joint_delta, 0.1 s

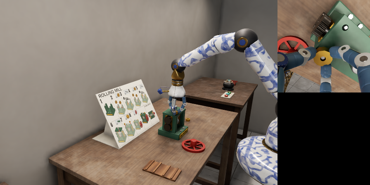R joints -10 32 -13 90 5 58 78, 566 -1 961, 2 -4 -100, 15 -99 4, 22, tips 0 -21 146, 17 8 147, -12 12 146. Torso joints 521. Base. Camera 100 1064 1402, 53 -80 -28, -83 -56 1

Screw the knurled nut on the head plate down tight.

R502486499489497524494496t500499500i501500500m499500500 B500500500
